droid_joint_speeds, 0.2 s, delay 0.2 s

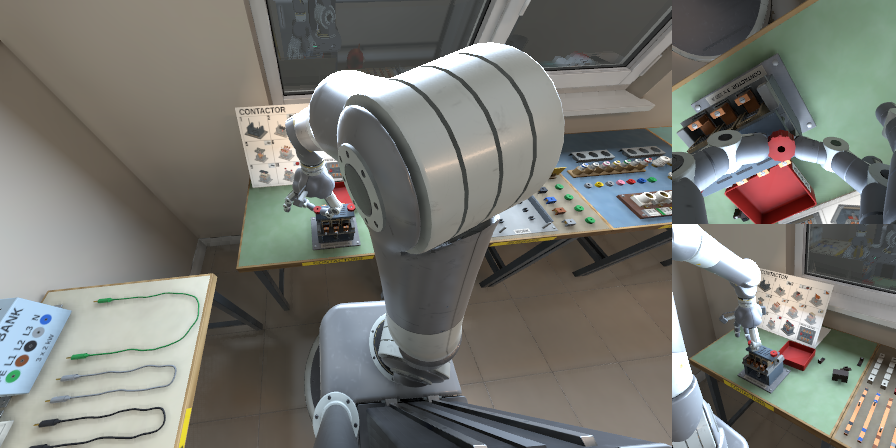R joints -68 12 -47 118 -7 65 -64, 452 186 132, -1 1 -100, 48 88 0, 18, tips 0 -25 157, 30 95 176, 0 17 160, -30 95 176. Torso joints 644. Base. Head -3 56. Camera 11 153 702, 56 -3 -83, -6 -100 0

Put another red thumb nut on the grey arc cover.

[-0.40, 0.09, -0.45, 0.02, 0.15, 0.01, 1.86, 0.98, 0.000, 0.000, 0.000, 0.000, 0.000, 0.000, 0.000, 0.000, 0.000, 0.000, 0.000, 0.000, -0.003, 0.000, 0.000, 0.00, 0.00, 0.00]
